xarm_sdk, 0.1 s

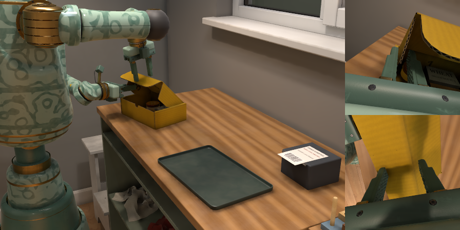R 450 48 182, 13 3 -99, 98 17 13, 54. L 447 163 109, 98 20 -9, 21 -98 5, 16. Base. Camera -186 -1369 605, 44 83 -35, 88 -48 -3
right.set_servo_cartesian([450.5, 47.7, 182.4, 172.5, -0.6, 99.7])
right.set_gripper_position(415)
left.set_servo_cartesian([446.7, 162.6, 109.1, 150.9, -84.0, 40.9])
left.set_gripper_position(127)
base.move(0.0, 0.0, 0.0)

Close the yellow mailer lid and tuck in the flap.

right.set_servo_cartesian([450.9, 47.9, 181.4, 172.1, -0.6, 99.5])
right.set_gripper_position(411)
left.set_servo_cartesian([406.6, 157.6, 112.1, 164.0, -82.5, 26.3])
base.move(0.2, -0.2, 0.0)
